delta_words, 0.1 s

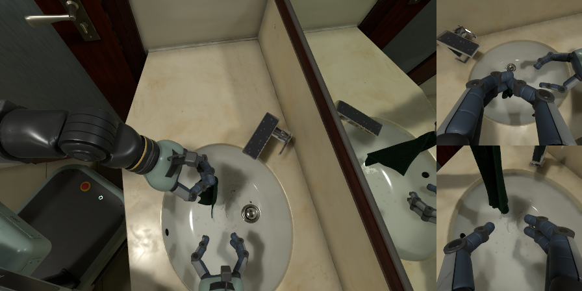R 40 605 -23, 1 62 79, 100 0 -2, 50, tips 0 -34 146, 12 33 147, -12 33 147. L 4 487 99, 66 75 -11, -16 0 -99, 0, tips 0 3 142, 12 -1 143, -12 -9 146. Camera 1451, 6 94 35, 100 -6 0

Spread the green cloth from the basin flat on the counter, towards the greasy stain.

R open 1t500500500i500500500m500500500 L right 0t500481488i500512493m500521490
